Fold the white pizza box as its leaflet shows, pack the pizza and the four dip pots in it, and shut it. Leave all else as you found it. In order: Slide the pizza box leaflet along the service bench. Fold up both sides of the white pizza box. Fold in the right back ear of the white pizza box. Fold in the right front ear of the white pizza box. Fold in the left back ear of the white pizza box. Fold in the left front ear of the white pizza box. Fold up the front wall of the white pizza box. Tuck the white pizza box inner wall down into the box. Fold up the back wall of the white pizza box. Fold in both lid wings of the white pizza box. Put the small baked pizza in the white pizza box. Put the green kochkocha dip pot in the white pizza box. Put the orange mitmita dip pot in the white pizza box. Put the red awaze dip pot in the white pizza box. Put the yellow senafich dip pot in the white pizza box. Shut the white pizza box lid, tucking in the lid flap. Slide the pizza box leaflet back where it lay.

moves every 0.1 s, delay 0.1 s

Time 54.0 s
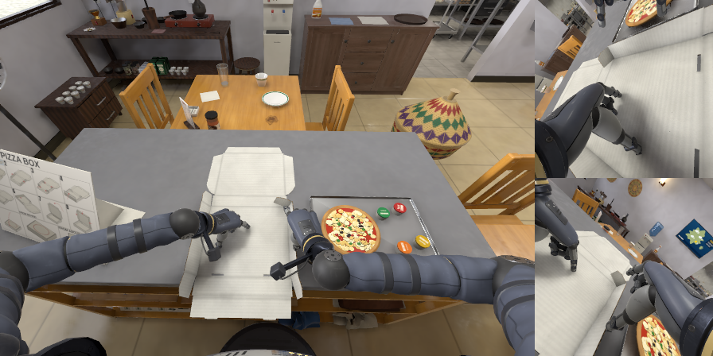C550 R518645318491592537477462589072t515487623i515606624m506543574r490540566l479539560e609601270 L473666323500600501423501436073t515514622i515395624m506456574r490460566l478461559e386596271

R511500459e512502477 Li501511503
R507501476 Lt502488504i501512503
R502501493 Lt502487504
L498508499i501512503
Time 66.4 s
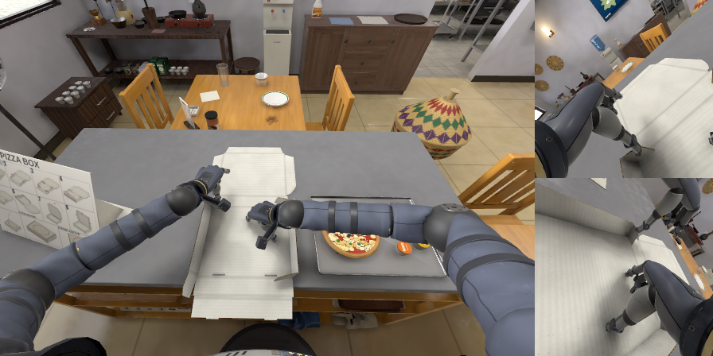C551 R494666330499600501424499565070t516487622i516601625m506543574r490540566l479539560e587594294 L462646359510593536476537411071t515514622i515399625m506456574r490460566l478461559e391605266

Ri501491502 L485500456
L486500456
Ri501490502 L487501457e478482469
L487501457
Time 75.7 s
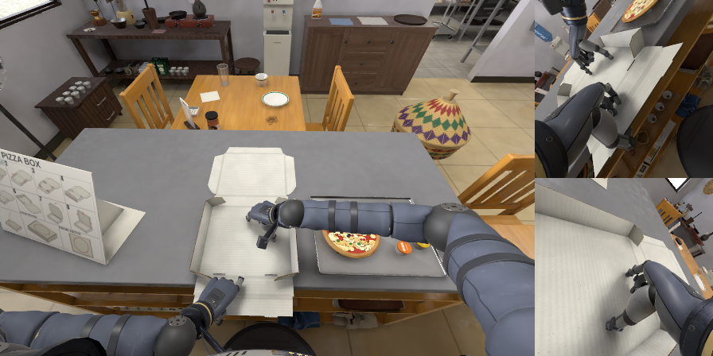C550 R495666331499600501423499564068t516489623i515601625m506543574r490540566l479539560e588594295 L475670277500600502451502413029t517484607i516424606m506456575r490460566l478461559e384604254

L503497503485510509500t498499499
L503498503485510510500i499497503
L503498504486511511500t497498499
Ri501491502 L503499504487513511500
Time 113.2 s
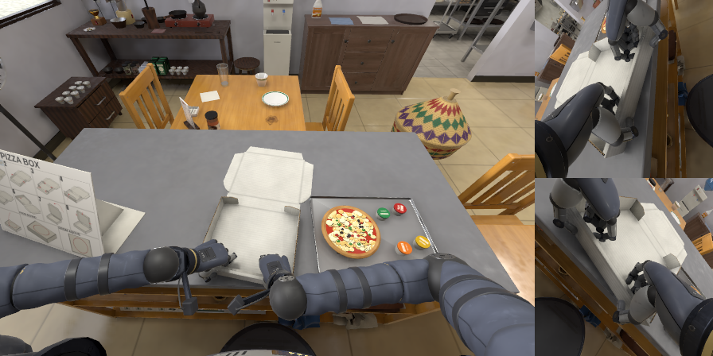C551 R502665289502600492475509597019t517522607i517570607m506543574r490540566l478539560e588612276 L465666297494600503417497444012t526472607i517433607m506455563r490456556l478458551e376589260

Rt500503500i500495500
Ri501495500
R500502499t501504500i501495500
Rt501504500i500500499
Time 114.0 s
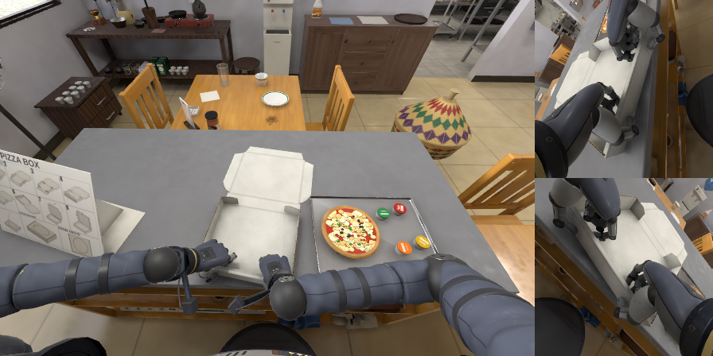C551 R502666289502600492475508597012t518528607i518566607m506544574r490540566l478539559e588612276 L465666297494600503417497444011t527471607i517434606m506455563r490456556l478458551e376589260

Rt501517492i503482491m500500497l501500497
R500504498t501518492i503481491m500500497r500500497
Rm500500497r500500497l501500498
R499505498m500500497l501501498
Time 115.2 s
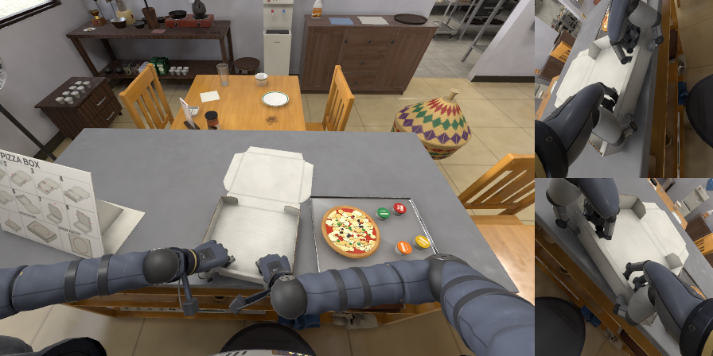C551 R502667289502600491473509596004t521532607i522557606m506545565r490541557l478541552e588612276 L464666297493600503419496441001t527465607i520443605m506455563r490456556l478458551e376589260

R500500510501493499500i501490495 L499502495500493500500
R501500510501493500500 L499502494500493500500
R500499509501493500500r499502499 L499501494500494501500
R500499506 L500501496500496501500
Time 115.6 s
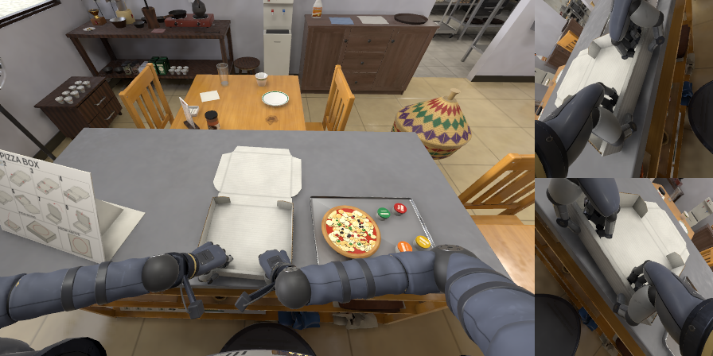C551 R502666292503600491463509592003t522533607i519555606m507546564r490542556l478542551e590608279 L464666296493600502427496432001t527465607i520443605m506455563r490456556l478458551e376591256

R500500503501498500500
R500500502t498514491i501492496
Rt498516489i502491494
Rt499513494i502493496m500499499
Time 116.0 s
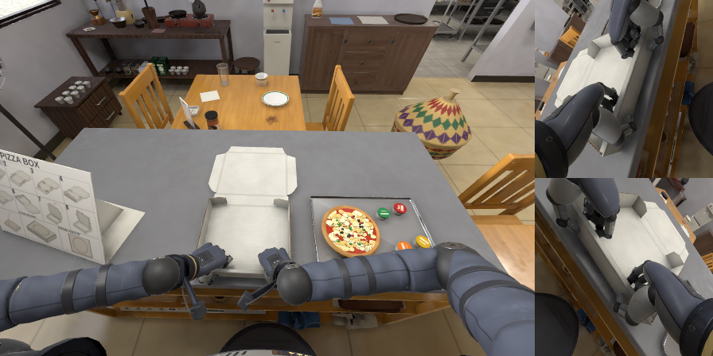C551 R502666293504600492460509591003t522533607i519555606m507547564r490543556l478542551e591607280 L464666295493600502429496430001t527465607i520443605m506455563r490456556l478458551e376592256

R500499502t499504498i500497499
R499498502t499499500i499500500m500500501
R499498502t499497500i499502499m500501500
R499497502t499496500i499504500m500500499
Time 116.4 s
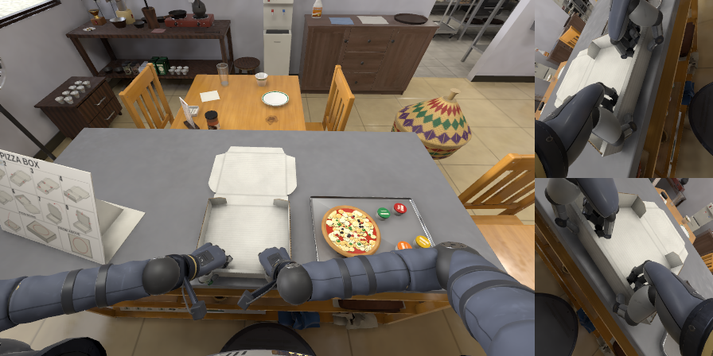C551 R502666294504600492460509591004t522532607i519555606m507546565r490543556l478542551e591607280 L464666295493600501429496430001t527465607i520443605m506455563r490456556l478458551e376592256

R500497502t500496501i499505500m500500499
R500498501t497489499i498513501m500498504r500498504l501498502 L501501498500501500500
Rt496485499i497518501m500498507r500499504l501497503
R500496499500499500500t493487498i498515501m500499506r500498507l500499504 L500501499
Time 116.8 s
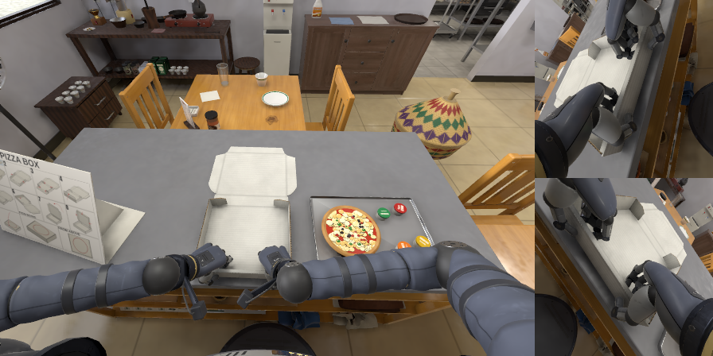C551 R502665294504600493460508591017t521523607i518565606m507546566r490542557l478541552e591607280 L464666295493600501429496430001t527465607i520443605m506455563r490456556l478458551e376592256

R501479498499493500500t496495500i499508501m500499505r500500504l500499503
R502465497499485500500t498500500m500499504e510477516
R504474495499482499500r500500502l501500502 Lt493485490i501511492
R507491493498481498500r500500502l501500502
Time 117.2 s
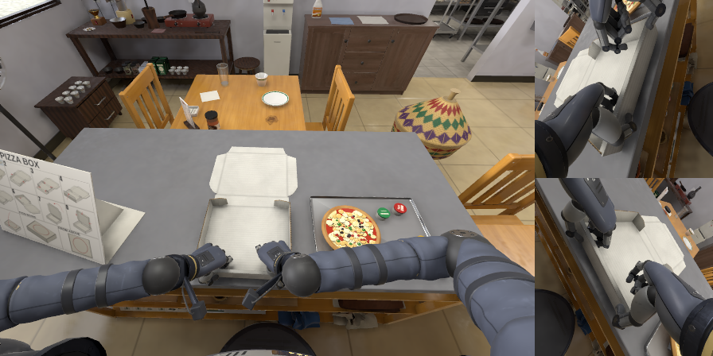C551 R503655293505600493447509584030t516516607i516577607m507544573r490541562l478539556e594602284 L464666295493600501429496430001t527465607i520443605m506455563r490456556l478458551e376592256

R508498492498481499500r500500502
R509499492498481499500r500500502l500500502
R509499492498481499500
R508500493498483499500r500499501l500500502
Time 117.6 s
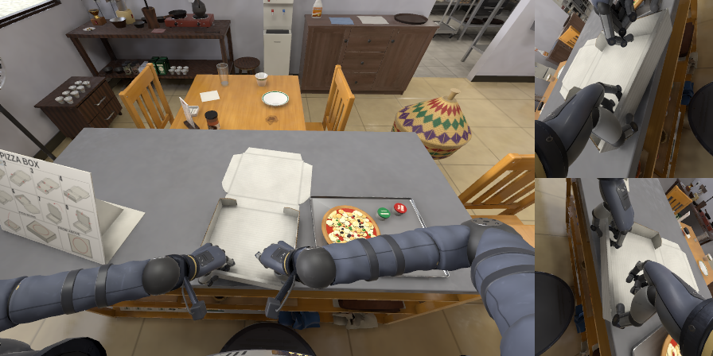C551 R506654290510599492425513565029t516516607i516577608m507544574r490541565l478539558e600594286 L464666295493600501429496430002t529467606i525443605m506455563r490456556l478458551e376592256

R505505496499490499500r500499501
R502511499e500499500
R500513500
R500512500
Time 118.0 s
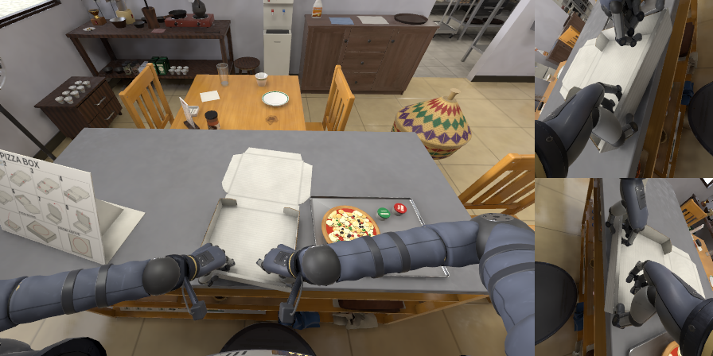C551 R508657288512599492418514555029t516516607i516577608m507544574r490540566l478539560e602591287 L464666295493600501429496430002t529467606i525443605m506455563r490456556l478458551e376592256

Lt493483491i497512492
R501506500
R500506500500500500500
hold
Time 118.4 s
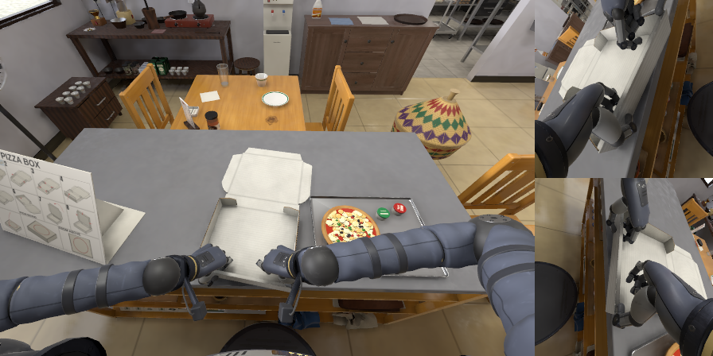C550 R508658289512599492418514555029t516516607i516577608m507544574r490540566l478539560e602592287 L464667295493600501429495430001t527466606i519445605m506455563r490456556l478458551e376592256

Li502509493
R501507501
R501509501
R501510501
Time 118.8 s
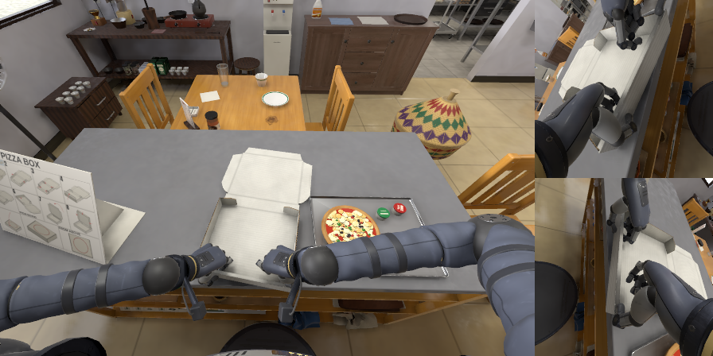C550 R508658289512599492418515555029t516516607i516577608m507544574r490540566l478539560e602591287 L464666295493600501428495430001t527466606i520444605m506455563r490456556l478458551e376592256

R501512501
R501513501t501501500
hold
Lt495485492i501511492
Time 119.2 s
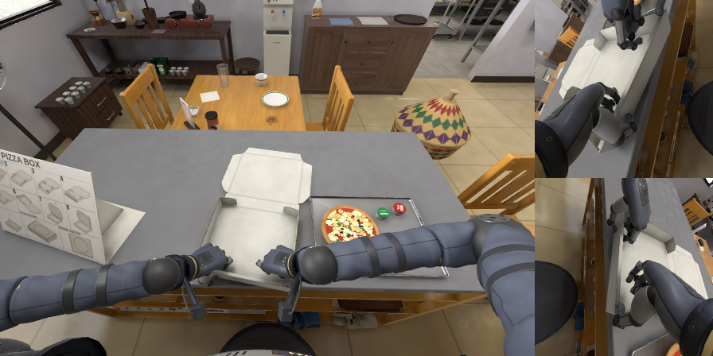C550 R508659289512599492418515555028t516517606i516577608m507544574r490540566l478539560e601592287 L464667295493600501429495430001t527466606i521444605m506454563r490456556l478458551e376592256

R500512501
R500512501
Li502510493
Rt501500501 L500501502500502500500t497491496i501506496m500500499
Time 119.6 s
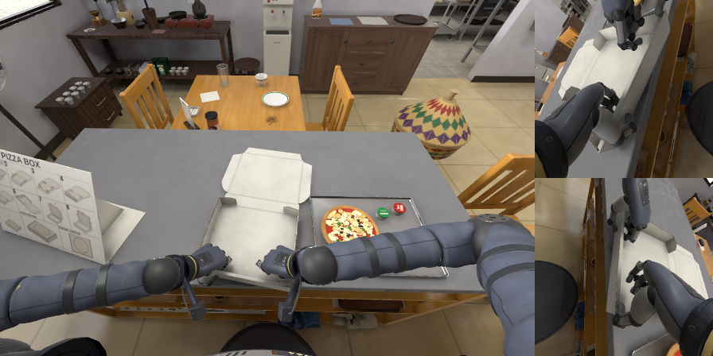C550 R508659289513599492418515555028t516517606i516577608m507544574r490540566l478539560e601592288 L464667295493600501428495430001t527466606i519445605m506454563r490456556l478458551e376592256

L500500500498506500500t499498499i500501499m501500500
L501498499496509500500t500501500i500499500m499500500
L501497499495510500500t500503501i500498500m499500500
L501497499496509499500t500504500i499497500m499500500
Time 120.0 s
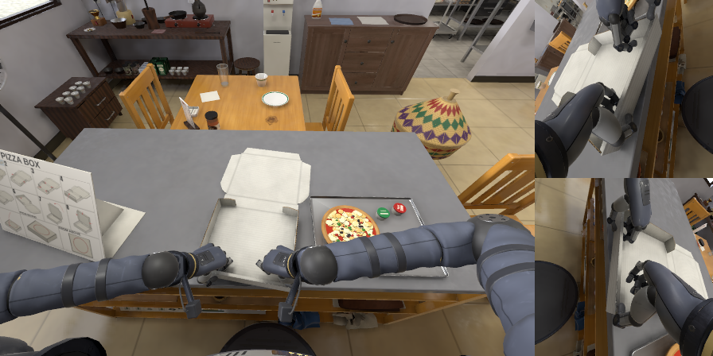C550 R508659289513599492418515554028t515517607i516577608m507544574r490540566l478539560e601592287 L464666294493600497422493438003t527467607i519443606m506454563r490456556l478458551e376590258

Rt502499501 Lt499506501i499494500m501501502r500501501l500501501
L499495501499500500500t494513500i497483501m501501505r500500503
L499483503500497500500t492513500i498481501m501502507r500501504l500502505
L500472505500496500500t494510500i498487501m500501507r500504505l500501504
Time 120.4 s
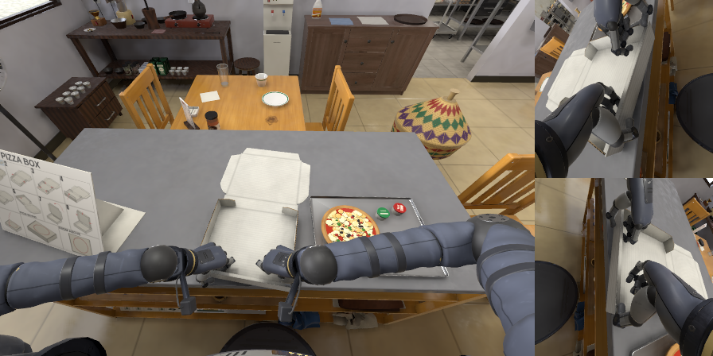C550 R508659289513599492418515555028t515517607i516577608m507544574r490540566l478539560e601592287 L464664294493600495419491442018t524476607i517431607m506456567r490457558l478459552e375588260

L500469506t494505500m500500505r500502506
Rt503499501 L500474505500498500500m500500504r499500504l501502503
L500487503r500499503l501501503
Lr500500502
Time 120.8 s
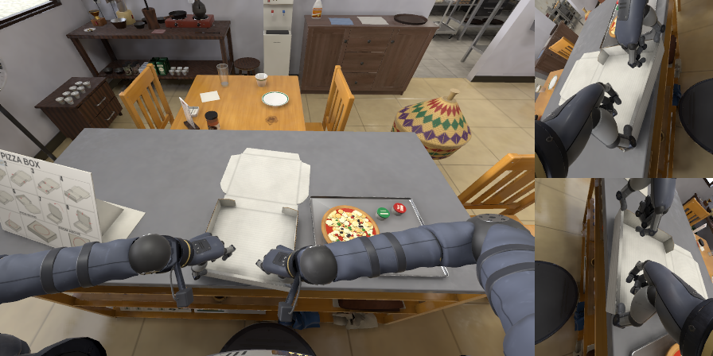C550 R508659289513599492418515555028t515517607i516577608m507544574r490540566l478539560e601592287 L464652295493600495421492439029t517484607i516423607m506456574r490459564l479461557e373584261

Rt503498501
Lr500501501l500500501
Ll500500501
R501511500t503497502i500502501 L499500502t499502501i499498502l500500501
R501497502t503489510i499510513 L504498515501500499500t499507509i499490514
R502479504t503482517i499518518 L509494532502499497500t499513516i499485518
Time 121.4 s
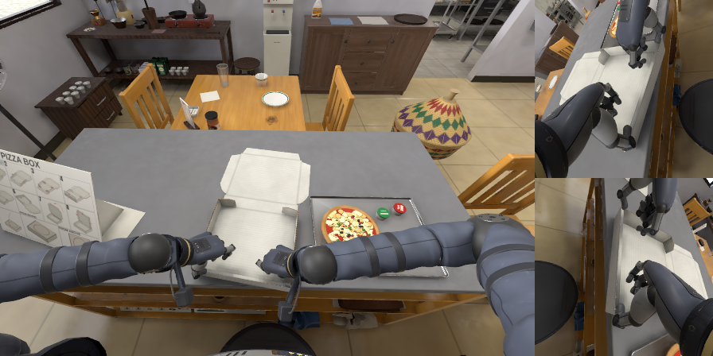C550 R508659289513599492417515554029t516516607i516577608m507544574r490540566l478539560e601591287 L464651295493600495421492439030t516484607i516422608m506457574r490460566l479461559e373583261

R500475511502506502500t500472513i499523513 L512492541503498496500t496523514i500481513e510503519
R497485517503512503500t498480506i500517503 L513492540504497496500t500521507i501486504e510502519
R495493518503514504500t498491501 L509494526503498497500t502514501i501491500e507502512
R494495519504515503500t497498500i500503499 L503498509t502506499i500494498
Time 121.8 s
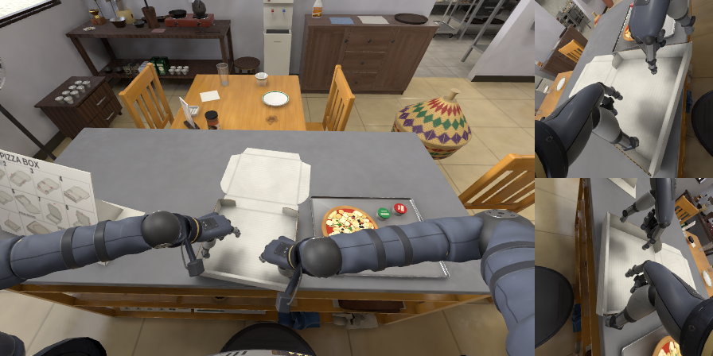C551 R508651293510599493423512562068t518490623i515602625m507544574r490540566l478539560e602589287 L469649311498600499423498436063t513506624i515401625m506457574r490460566l479461559e377585268

R493495519504515503500e492507502 L500500501500500499500i500497499
R493495519504515503500e491506502 Li500498499
R494495520504515503500e491508501
R494496519503514503500e490509500
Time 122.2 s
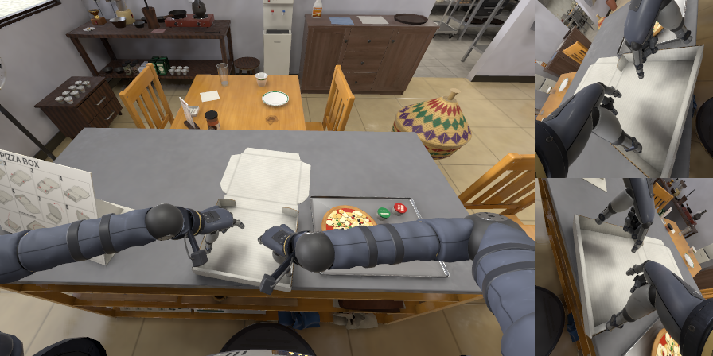C551 R505649302504600497438505579071t515488623i515605624m507544574r490540566l478539560e600592288 L470648314500600499423500436071t516512623i515395624m506457574r490460566l479461559e378585269

R496498512502510502500e493506501
R499500504
R500500500
R500499500501500500500
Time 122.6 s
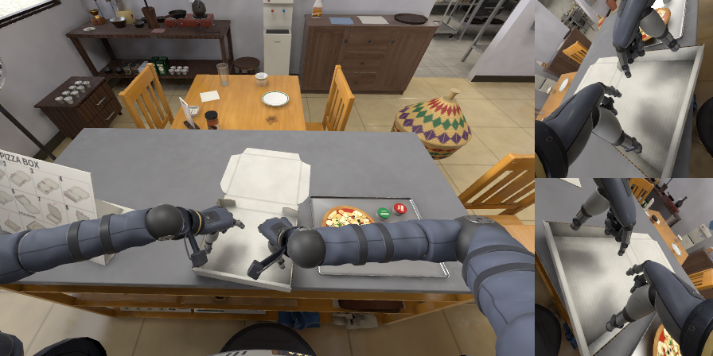C551 R503648307500600499451501587071t515488623i515605624m507544574r490540566l478539560e597595288 L470648313500600500423500436071t516512623i515395623m506457574r490460566l479461559e378585269

hold
hold
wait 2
L500500499
L500500498
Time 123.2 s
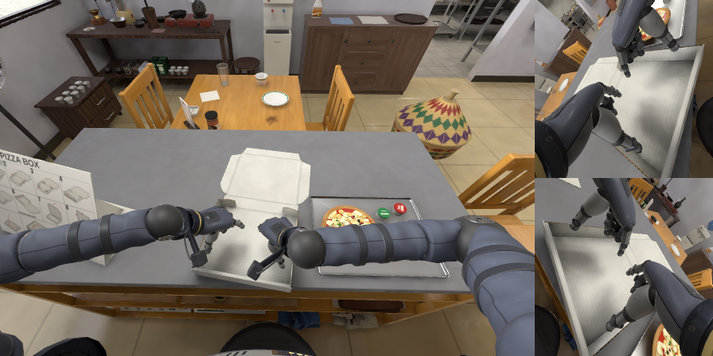C551 R503647307500600500451500587071t515488623i515605624m507544574r490540566l478539560e597595288 L470648313500600500423500436071t516512623i515395623m506457574r490460566l479461559e378585269

hold
hold
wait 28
R499501499500499500500 L499500499
R499503499500498500500 L498502498500499500500
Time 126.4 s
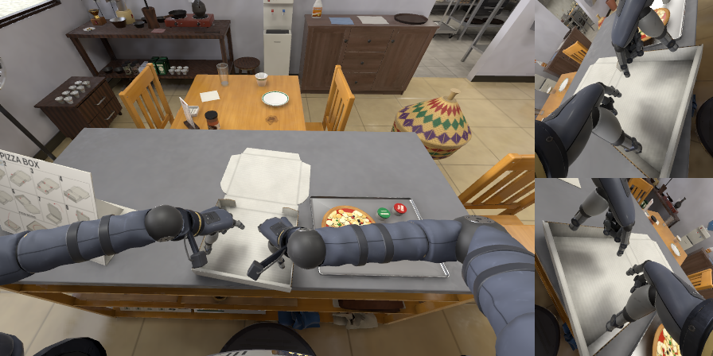C551 R503647307500600500450500587071t515488623i515605624m507544574r490540566l478539560e596595288 L470648313500600500423500436071t516512623i515395623m506457574r490460566l479461559e378585269

R499515498 L499515497
R500529497 L500528497
R500535497 L499534497
R499532496 L499533495501499500500
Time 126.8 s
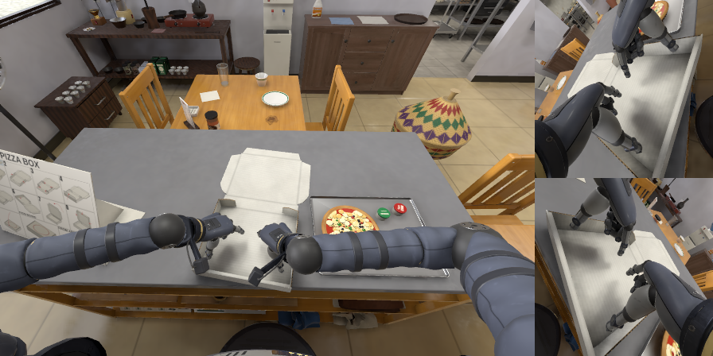C551 R503656306501600500449500586071t515488623i515605624m507544574r490540566l478539560e596598286 L470656312500600499424500435071t516512623i515395623m506457574r490460566l479461559e379588267

R498520489500498501500e499508494 L498520486501498500500
R497506481500496501500 L497506476500496500500
R497499477500495500500 L496500472500495500500
R497500476500495500500 L496499471500495500500
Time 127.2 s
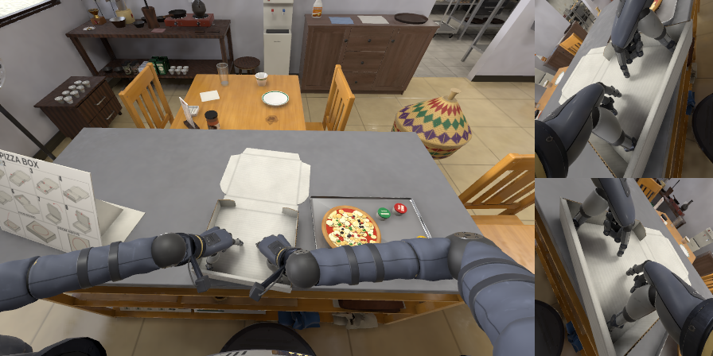C551 R501663300500600500446500584071t515488623i515605624m507544574r490540566l478539560e596602282 L469663304500600500427500432071t515512623i515395623m506457574r490460566l479461559e379592262

R497500477500495500500 L496500471500495501500
R497500478500495500500 L496500472500495501500
R497500478500495500500e498503497 L496500473500495500500t500501500
R497496480500496500500e498501499 L499501474500496500500
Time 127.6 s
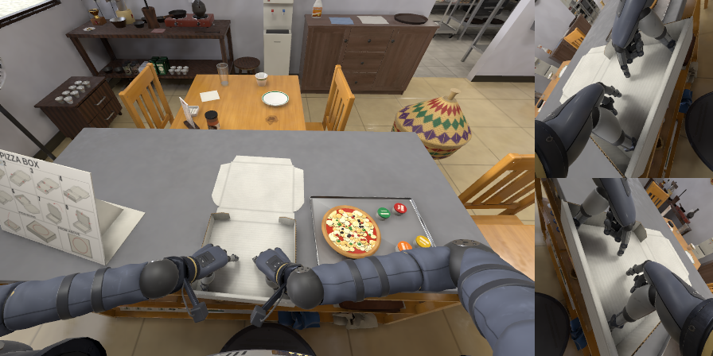C551 R500663290500600500439500579071t515488623i515605624m507544574r490540566l478539560e596604280 L467663292500600500432500427071t515512623i515395623m506457574r490460566l479461559e376593253

R498478493e499494507 L511502485500497500500
R502461506e504485513 L523503497
R515465514498503503500e520480504 L521503503
R530478516496507507500e539477489 L513502503
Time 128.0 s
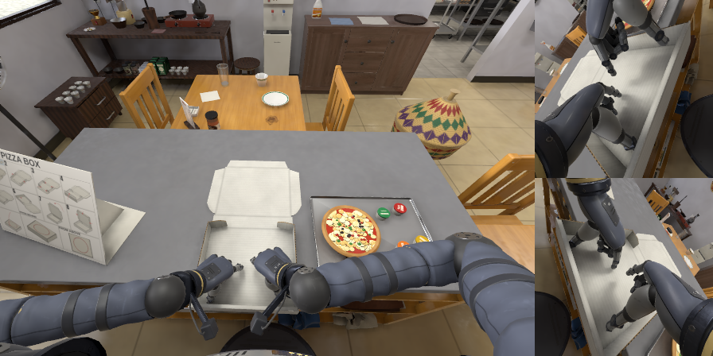C551 R501652289499600500438499578071t515488623i515605624m507544574r490540566l478539560e596602283 L473664287500600500435500424072t515512623i515395623m506457574r490460566l479461559e379598250

R540487515494510510500e550473476 L506502500
R545492514494512512500e553470465 L502501498
R547494514494513512500 L501501498
R547495514494512512500 L500502499
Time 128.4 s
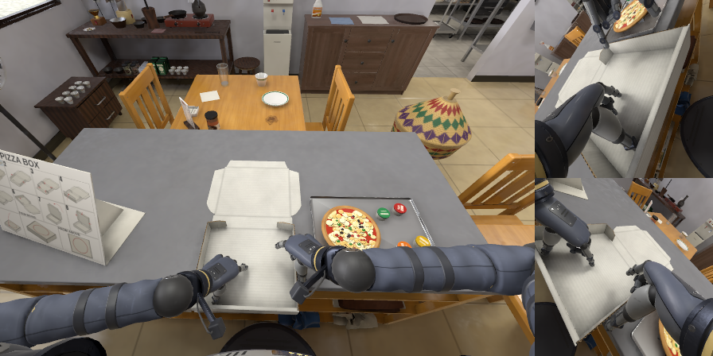C551 R518647295483598493451498587071t515488623i515605624m507544574r490540566l478539560e616590273 L475665287500600500435500424072t515513623i515395623m506457574r490460566l479461559e381601251

R546495515494512512500 L500502500
R544497517493512512500 L500502500
R533503524493509513500 L500501499502500500500
R519510533494505514500 L499501498504500500500
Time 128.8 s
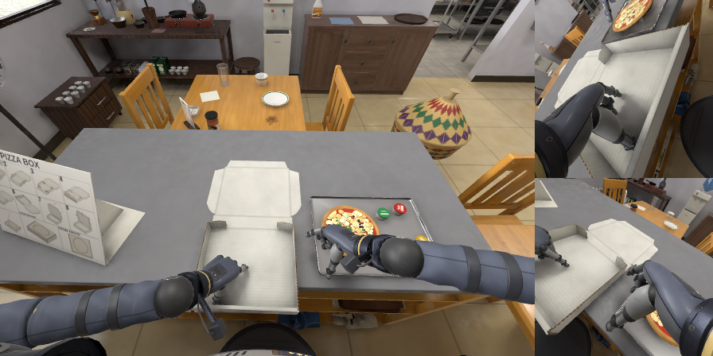C551 R537645302463592488468500595071t515488623i515605624m507544574r490540566l478539560e631576256 L475666287500600501435500424072t515513623i515395623m506457574r490460566l479461559e381601251

R506517541495502516500e493497522 L499501499505500500500
R498520545495501516500 L499501499507500500500e499501494
R494517535497501512500 L499502498511500500500t501499500
R492512520498500508500 L499502497515500499500
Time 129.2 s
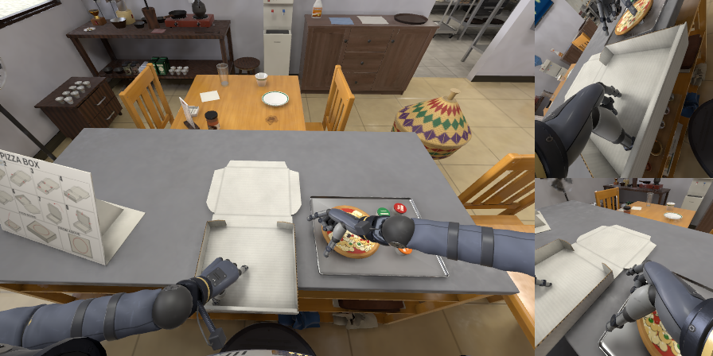C551 R538652320443580482471500596071t515488623i515605624m507544574r490540566l478539560e629572263 L475665286499600510435507425073t515513623i515395623m506457574r490460566l479461559e381602248

R491511510498500507500 L499502495516500499500
R492510509499500506500 L499502495516500499500
R495507506 L500502498510500500500t501498501
L500501500504500500500
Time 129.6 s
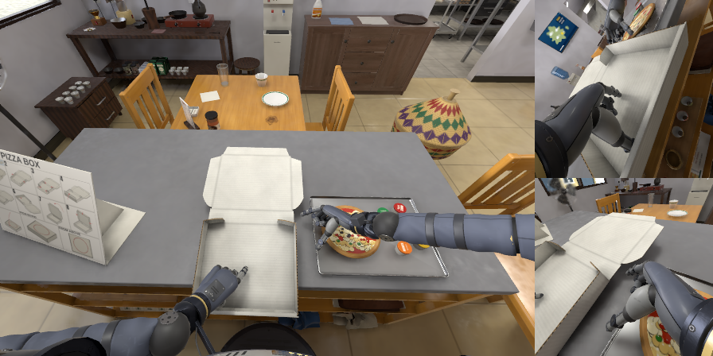C551 R534656325435574480471500596071t515488623i515605624m507544574r490540566l478539560e623572276 L475666286500595531435523428072t514512623i515395623m506457574r490460566l479461559e382604240

L500501501
R500500500
hold
hold
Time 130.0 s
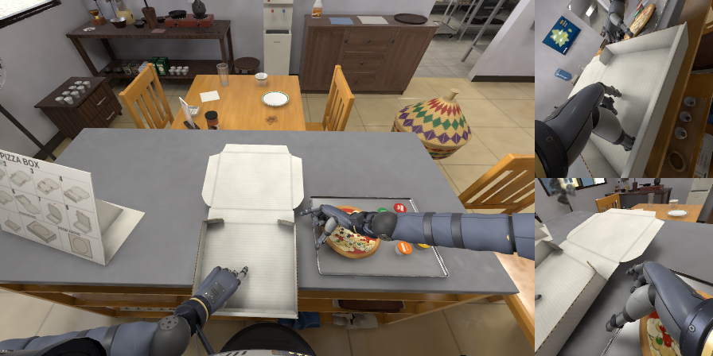C551 R534657325435574481471500596071t515488623i515605624m507544574r490540566l478539560e622572276 L475666286500595532435524428072t515513623i515395623m506457574r490460566l479461559e382604239

hold
hold
Lt502498500
hold
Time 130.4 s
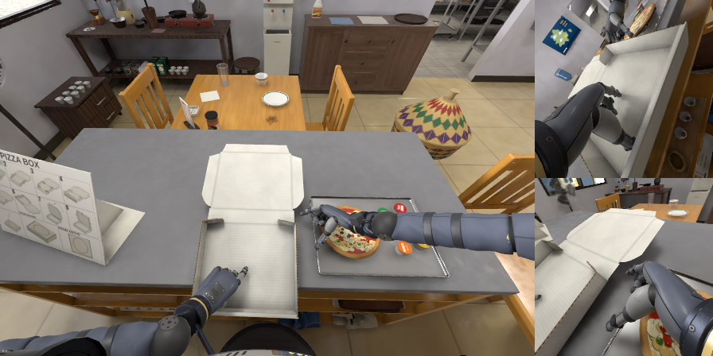C551 R534657325435574481471500596071t515488623i515605624m507544574r490540566l478539560e622572276 L475666285500595532435524428072t515513623i515395623m506457574r490460566l479461559e382604239

hold
hold
R500500500
Lt502497500
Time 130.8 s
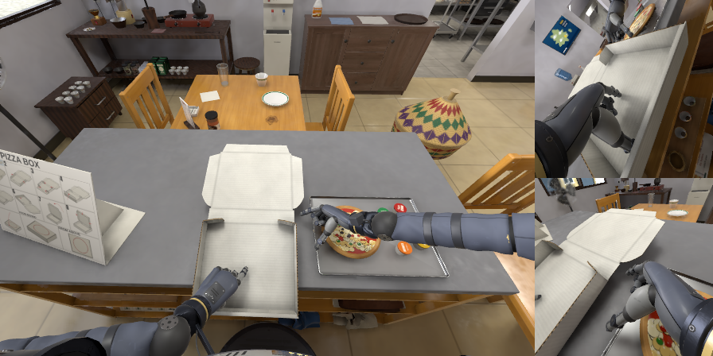C551 R534657325435574481471500596071t515488623i515605624m507544574r490540566l478539560e623572276 L475666285500595532435524428072t515512622i515395623m506457574r490460566l479461559e382604239

hold
Lt502496501
Lt503496501
Lt502496501
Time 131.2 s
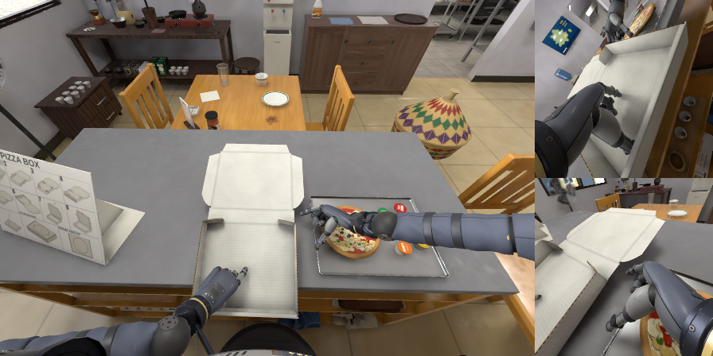C551 R534657325435574481471500596071t515488623i515605624m507544574r490540566l478539560e623572276 L475666285500595532435524428071t516512622i515395623m506457574r490460566l479461559e382604239

hold
Lt501496501
hold
Lt500497501
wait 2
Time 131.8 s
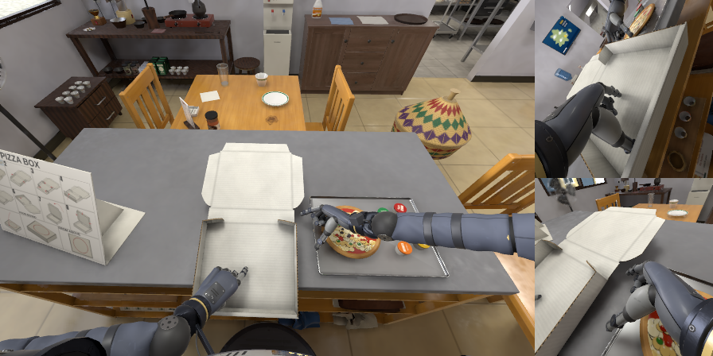C551 R534657325435574481471500596071t515488623i515605624m507544574r490540566l478539560e623572276 L475666285500595532435524428070t516511623i515395623m506457574r490460566l479461559e382604239

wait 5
Lt500497500
hold
Lt499498500
hold
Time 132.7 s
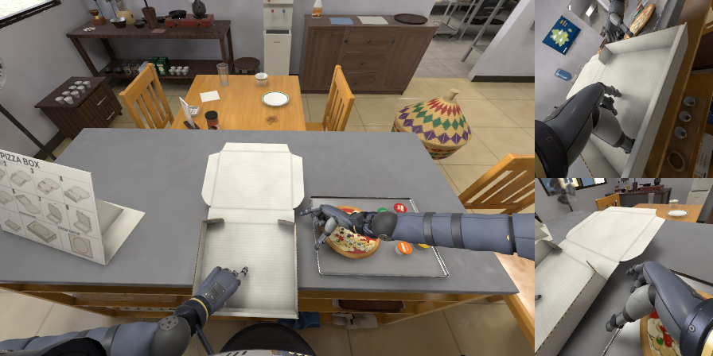C551 R534657325435574481471500596071t515488623i515605624m507544574r490540566l478539560e623572276 L475666285500595532435524428069t516510622i515395623m506457574r490460566l479461559e382604239

R499500501
R496500502
R493501502501501500500
R491501503
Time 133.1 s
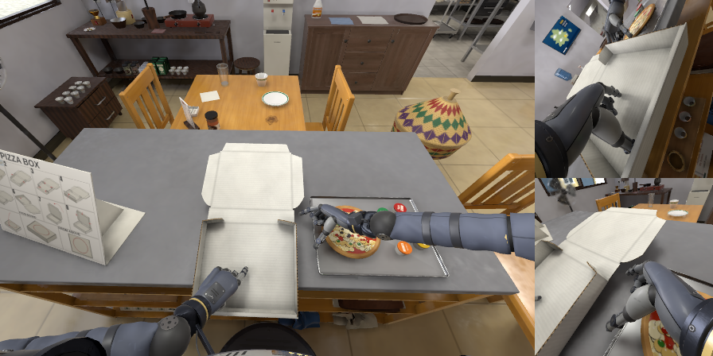C551 R533657326435574481471499596071t515488623i515605624m507544574r490540566l478539560e622572276 L475666285500595532435524428069t515510622i515395623m506457574r490460566l479461559e382604239

R490500503501500500500
R489500504502500500500
R490501504501501499500e498522488
R491500504e498525485
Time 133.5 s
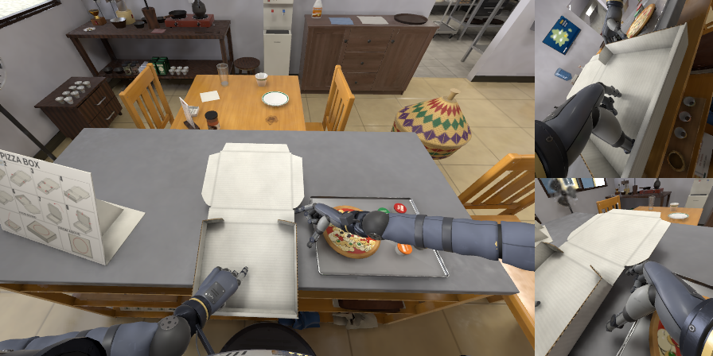C551 R528657327436574483472498596071t515488623i515605624m507544574r490540566l478539560e621579274 L475666285500595532435524428069t516510622i515395623m506457574r490460566l479461559e382604239

R493499502e497524485
R496500502e497523484
Ri501501500e497522482
R502500500e497521480
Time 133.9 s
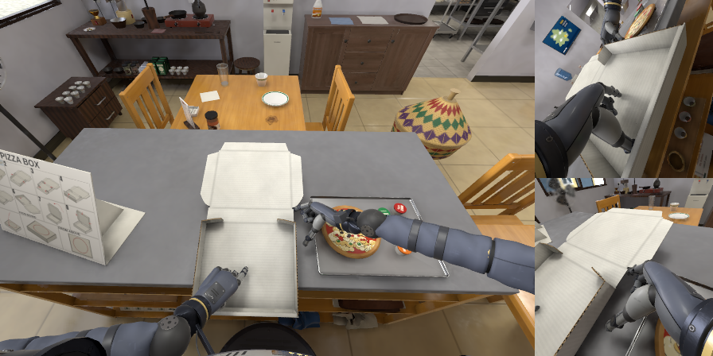C551 R526657328436575483472498596071t515488623i515605624m507544574r490540566l478539560e620589268 L475666285500595532435524428069t515509623i515395623m506457574r490460566l479461559e382604239

R505499499499501500500e498519479
R508500498e498517480
R510500498499500501500e498515480
R511500497499499501500e498513481
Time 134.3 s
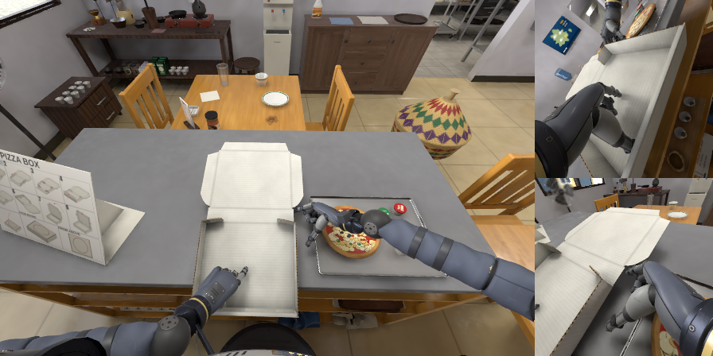C551 R528657327436575482473499596072t515488623i516606624m507544574r490540566l478539560e619597259 L475666285500595532435524428069t516509623i515395623m506457574r490460566l479461559e382604239

R510500496e498510483
R509500497e498508486
R508500497e499506489
R506501498499500500500e499504493
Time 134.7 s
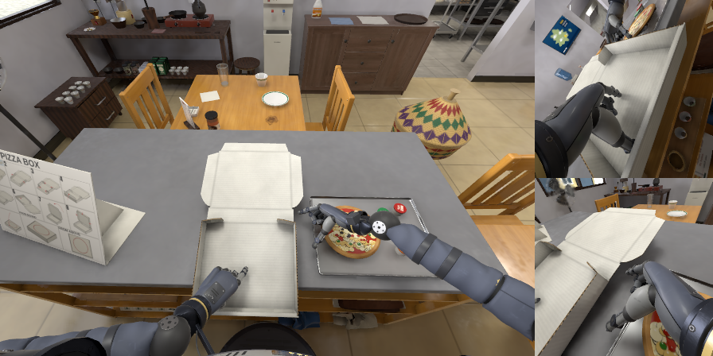C551 R533657326435574481472499596072t515488623i516606624m507544574r490540566l478539560e619602251 L475666286500595532435524428069t516509623i515395623m506457574r490460566l479461559e382604239

Re499502496
R501500500
hold
hold
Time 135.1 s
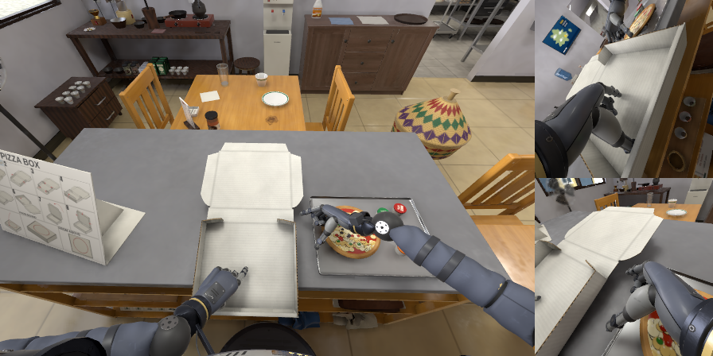C551 R534657325435574481472500596072t515488623i516606624m507544574r490540566l478539560e618603249 L475666285500595532435524428069t516509623i515395623m506457574r490460566l479461559e382604239

hold
R500502500
R499509499
R497516498500501501500
R490514500499501505500
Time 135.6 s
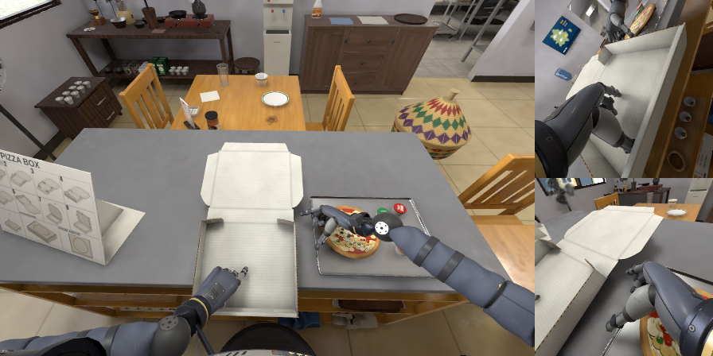C551 R534658325435574481472500596072t515488623i516606624m507544574r490540566l478539560e618604249 L475666285500595532435524428069t516509623i515395623m506457574r490460566l479461559e382604239

R483507501498500508500
R482502501497500510500
R483499502496500512500
R485498503496496512500
